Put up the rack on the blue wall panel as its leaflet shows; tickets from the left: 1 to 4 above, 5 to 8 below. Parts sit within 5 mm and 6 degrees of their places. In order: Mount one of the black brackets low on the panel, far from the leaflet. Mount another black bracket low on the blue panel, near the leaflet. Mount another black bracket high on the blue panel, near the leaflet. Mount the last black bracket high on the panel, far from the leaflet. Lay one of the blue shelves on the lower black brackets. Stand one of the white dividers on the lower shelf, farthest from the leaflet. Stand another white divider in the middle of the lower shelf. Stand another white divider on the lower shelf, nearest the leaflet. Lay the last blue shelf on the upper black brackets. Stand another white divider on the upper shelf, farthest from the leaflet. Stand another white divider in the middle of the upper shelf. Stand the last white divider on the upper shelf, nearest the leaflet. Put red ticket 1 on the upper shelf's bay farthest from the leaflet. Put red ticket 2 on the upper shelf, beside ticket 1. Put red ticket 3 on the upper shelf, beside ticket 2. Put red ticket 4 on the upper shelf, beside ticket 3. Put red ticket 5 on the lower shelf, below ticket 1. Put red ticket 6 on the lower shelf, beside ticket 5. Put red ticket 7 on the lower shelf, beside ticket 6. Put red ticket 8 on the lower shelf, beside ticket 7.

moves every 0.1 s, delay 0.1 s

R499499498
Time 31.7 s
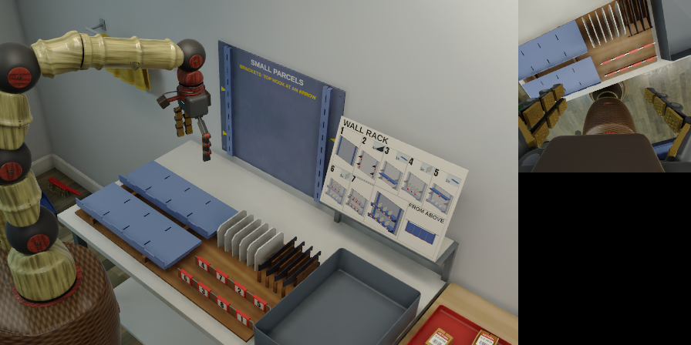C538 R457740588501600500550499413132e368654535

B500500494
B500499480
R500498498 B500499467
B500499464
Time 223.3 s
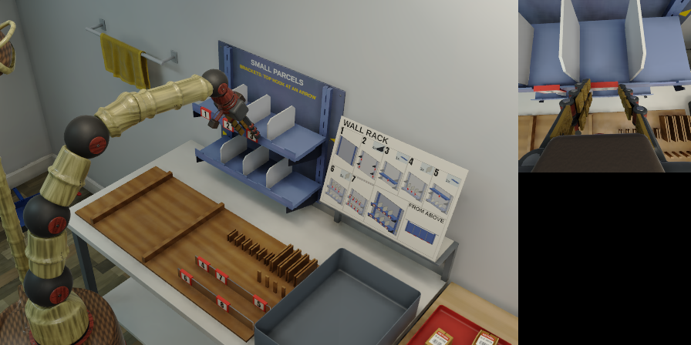C538 R493772659536584540575500433049e391714559

R499499499500500500512
hold
hold
hold
hold
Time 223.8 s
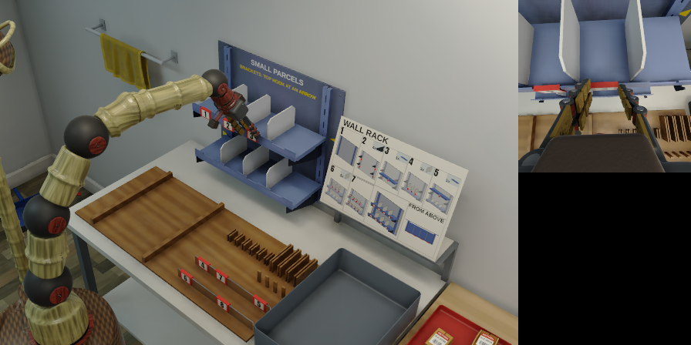C538 R493772659536584540575500433050e391714559

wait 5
R499497498
hold
hold
hold
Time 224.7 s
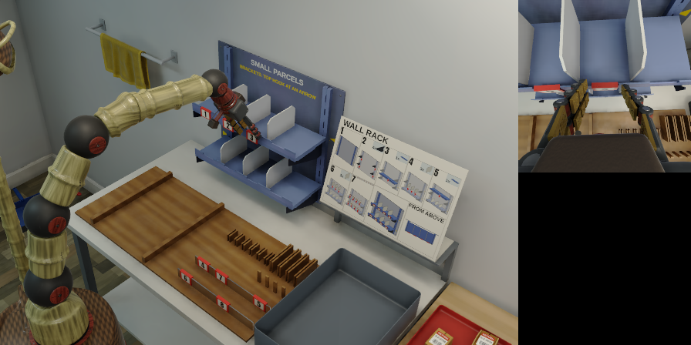C538 R493772659536584540575500433061e391714559

R493492491
R487487483
R480487473
R478496467
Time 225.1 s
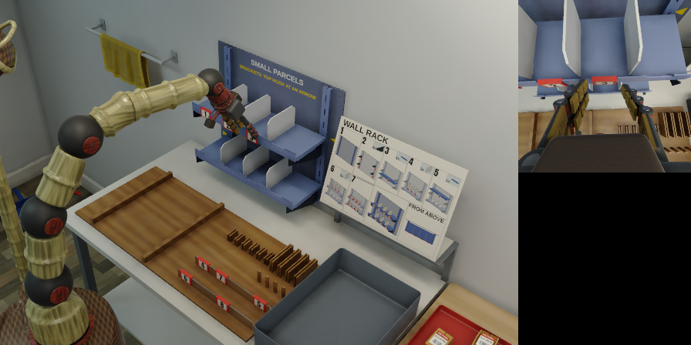C538 R489769655536584540575500433061e388712556

R479512463
R483526462
R484533462
R484532463
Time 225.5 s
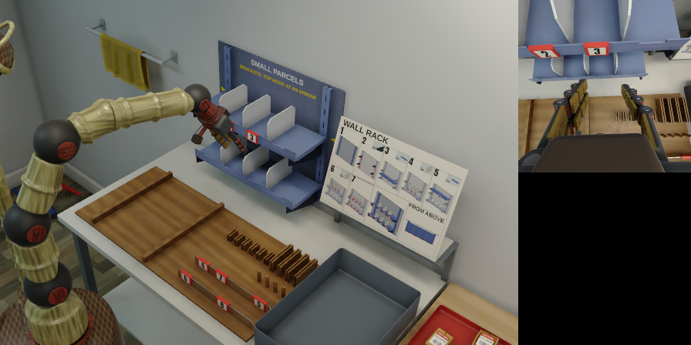C538 R481776640537584541575500434061e378708545

R482532462
R482532462
R483532461
R483532462
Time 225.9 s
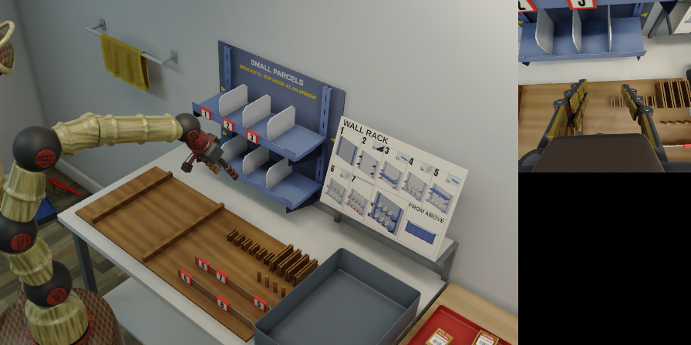C538 R474791625536584541575500434061e369707536

R483533462
R483532462499500501500
R483532462
R484532462
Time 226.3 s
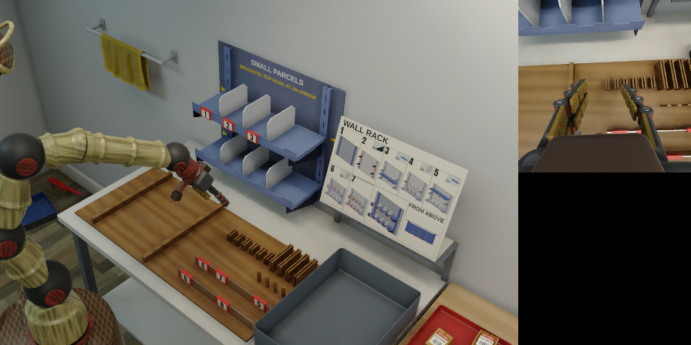C538 R467805609536584541575500434061e361708530

R483533462
R483533462
R483532462
R484532463
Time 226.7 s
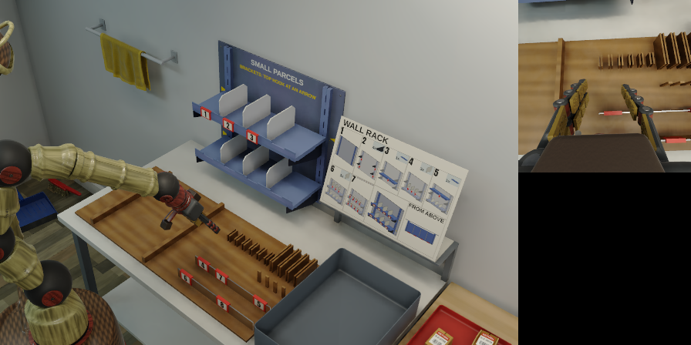C538 R460819594536584541575500434061e355710526

R486534469
R490535477
R494530486
R497522493
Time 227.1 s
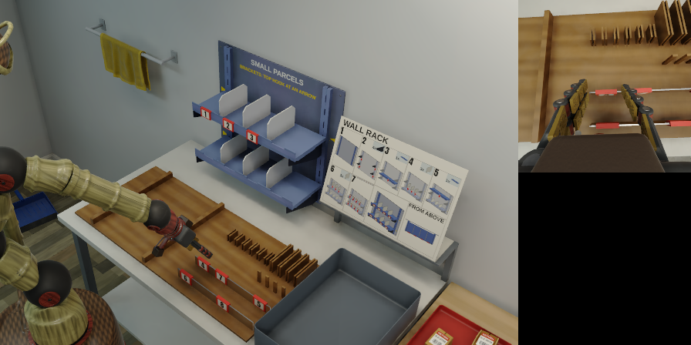C538 R455834583535584541575500434061e351715525

R499511497
hold
hold
hold
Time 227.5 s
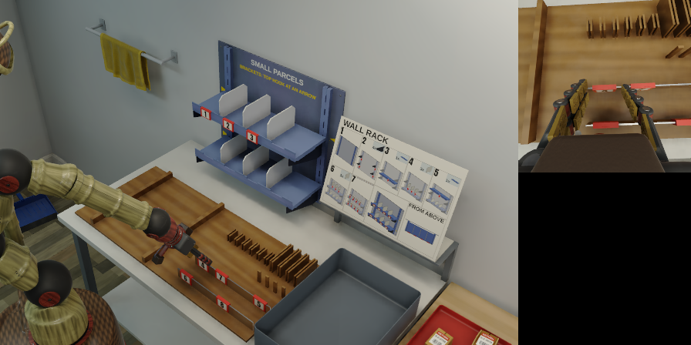C538 R455839582536584540575500434061e353717526

R499505499
R499511499
R499512499
R500509499
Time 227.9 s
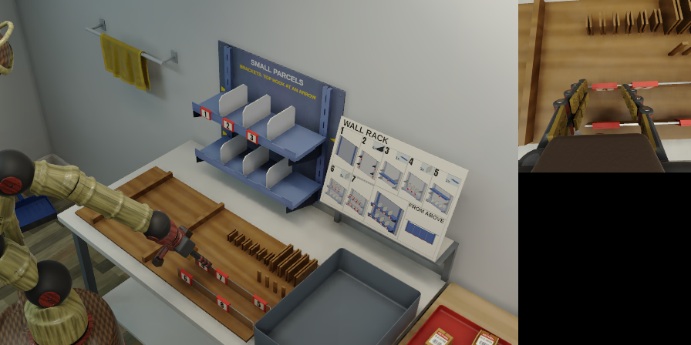C538 R455842582535585540575500434061e355717526

R499506499
R500503499500500500500
R499501499
hold
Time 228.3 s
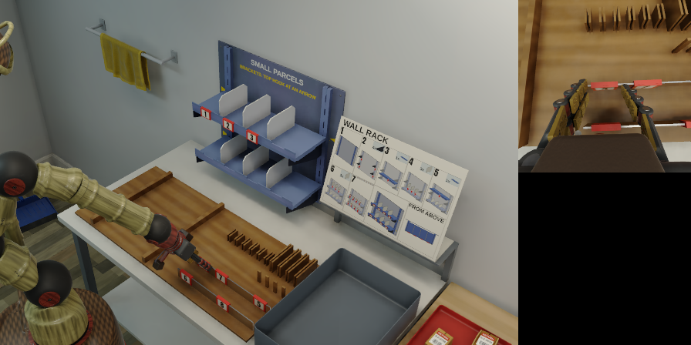C538 R455845582535585540575500434061e356719527

R499499499500500500477
R500498499
hold
hold
hold
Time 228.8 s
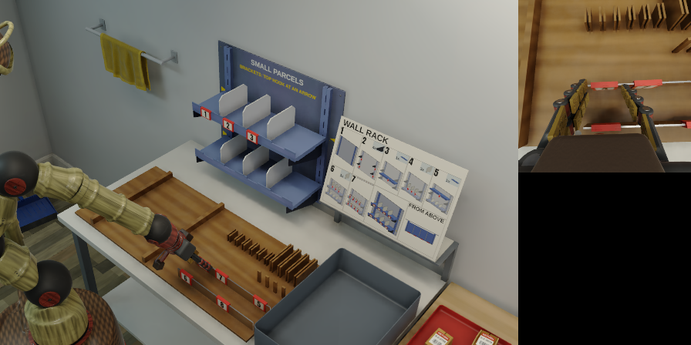C538 R455845582535585540575500434061e356719527

hold
hold
hold
hold
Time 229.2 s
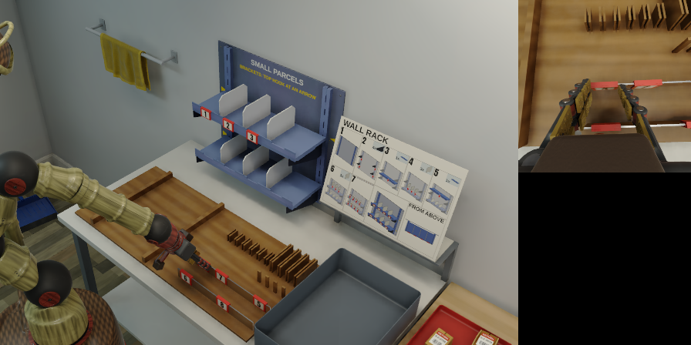C538 R455845582535585540575500434049e356719527

hold
R499488499
R500476499
R500465499
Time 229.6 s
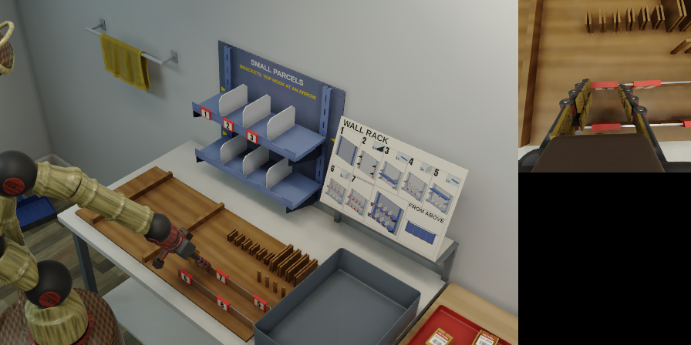C538 R455842582536585540575500434049e356718526

R501461500
R505459505
R511459510
R519461518
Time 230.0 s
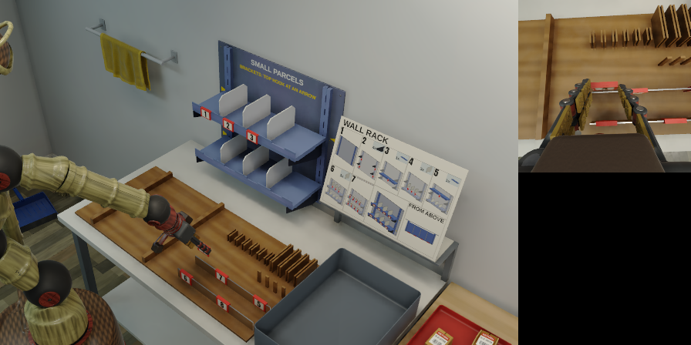C538 R456826583536585540575500434049e350713524

R526462524
R529463528
R528463528
R527462527
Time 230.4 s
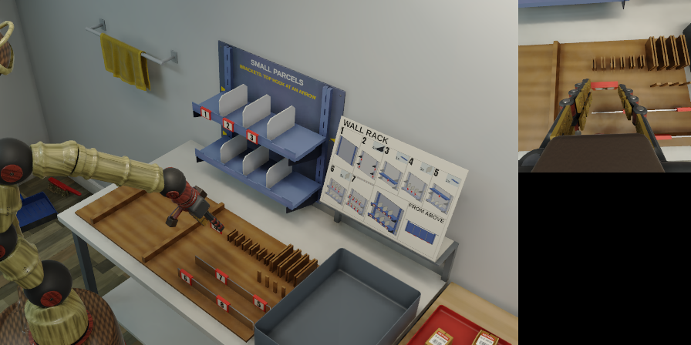C538 R467811594535585539575500434049e356709526

R528462527
R528462527
R528463527501500499500
R528462527
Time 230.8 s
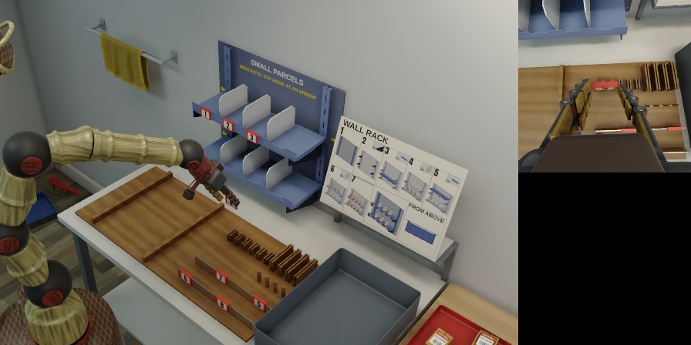C538 R479796606535585539575500434049e365708531

R528463527
R528463527
R528463527
R528462527
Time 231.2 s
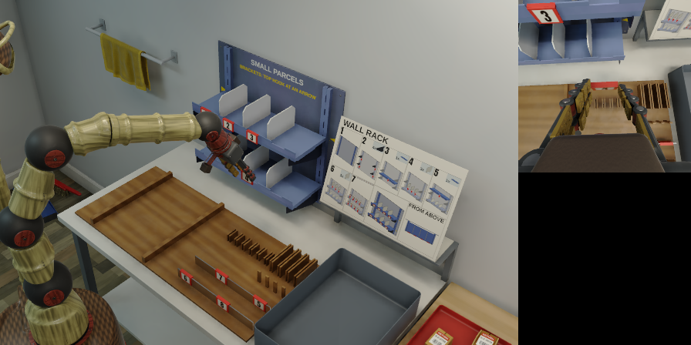C538 R491781618535585539575500434049e376708538

R528464526502500499500
R526472525
R523480523
R520489522
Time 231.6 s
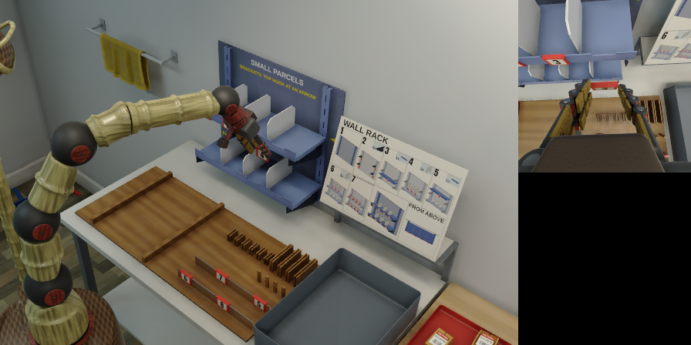C538 R503768629535585540575500434049e387710546

R519493520
R517498517
R514498514
R507499508
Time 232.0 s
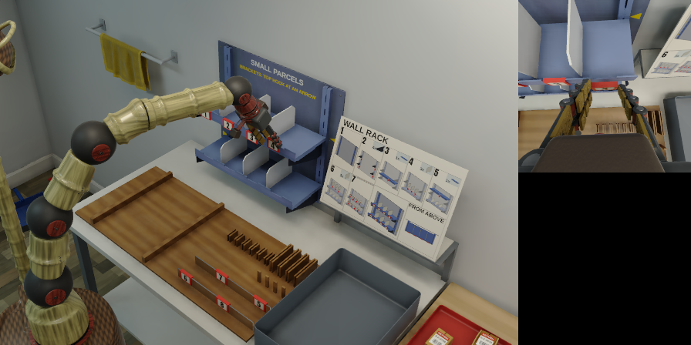C538 R511766638535585540575500434049e397714553

hold
hold
hold
R502502501
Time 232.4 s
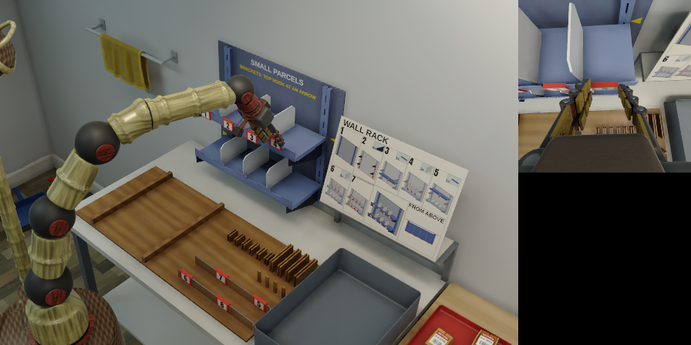C538 R512766639536584540575500434049e399715554

R504506503
R503508502
R501506500
R499505498
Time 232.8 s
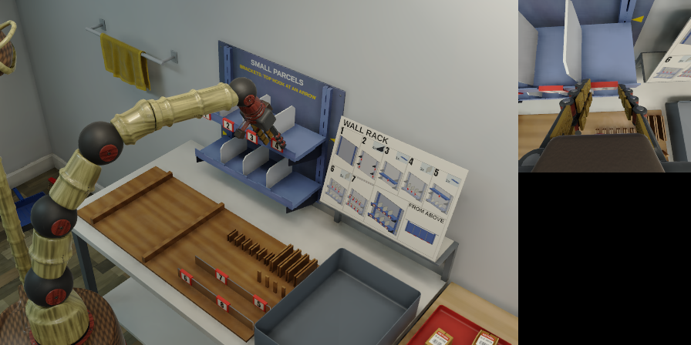C538 R513769641536584540575500434049e400716555

R499506498
R499504498
hold
hold
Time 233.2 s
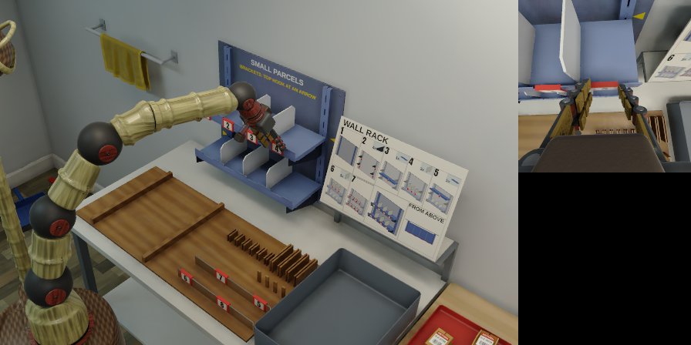C538 R513772641536584541575500434049e400716555

hold
R499498498500500500512
hold
hold
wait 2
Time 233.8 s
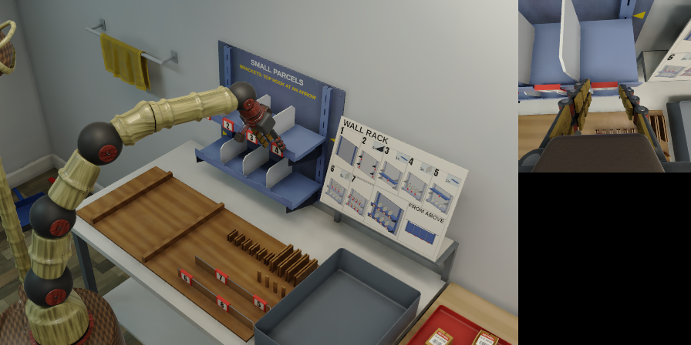C538 R513772641536584540575500434055e400716555

hold
hold
hold
R493492492
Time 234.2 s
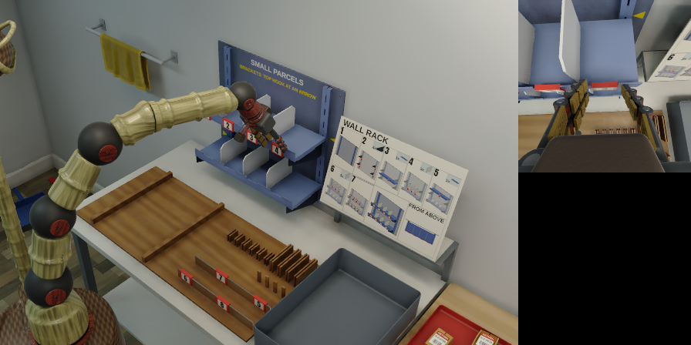C538 R513772641536584540575500434061e400716555

R487487483
R482487472
R482495464
R488510459
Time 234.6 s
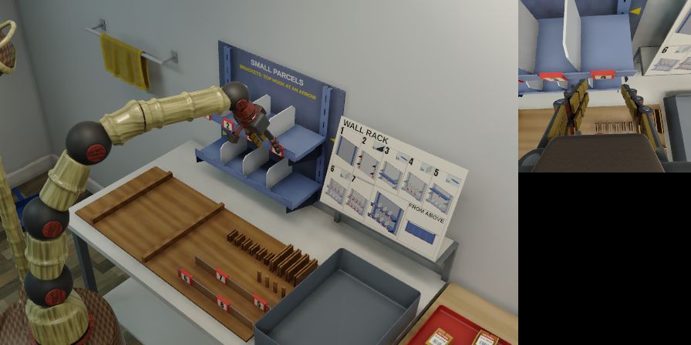C538 R508768633536584541575500434061e394713551

R495523457
R498530456
R497530456
R495529455499500500500
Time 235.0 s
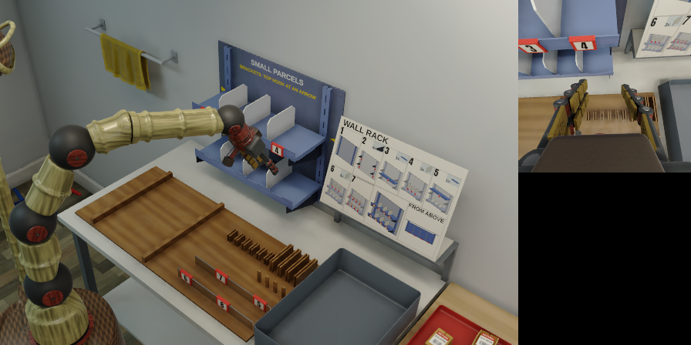C538 R505778615536584541575500434061e387710542

R495528455
R496529455
R497530456
R497529456
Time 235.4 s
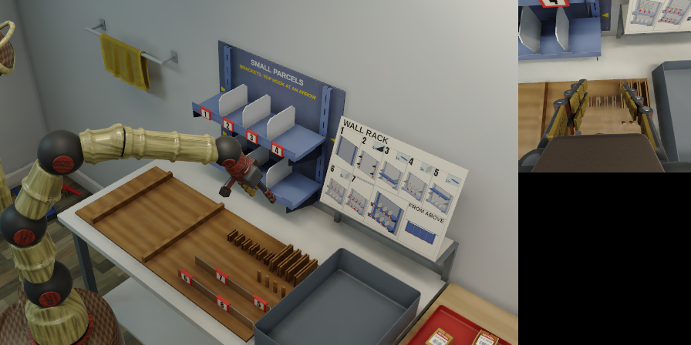C538 R504791597536584541575500434061e383710536

R496529456
R495529456
R496529456
R497529456
